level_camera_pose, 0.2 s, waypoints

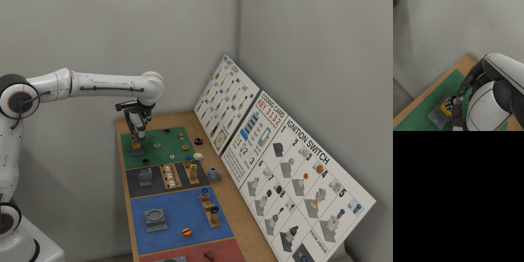R -242 736 1276, -2 100 3, -48 -3 88, 8, tips 24 45 154, 25 86 157, 9 62 97, -14 58 86, -30 57 78. Base. Camera 800, -1 49 87, 100 1 0
R440684569498600503452497588008t500500500i500500500m500500500r500500500l500500500 B500500500

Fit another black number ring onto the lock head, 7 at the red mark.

R440681569498600503454497589022t500490501i499510500m500500503r500500503l500499503
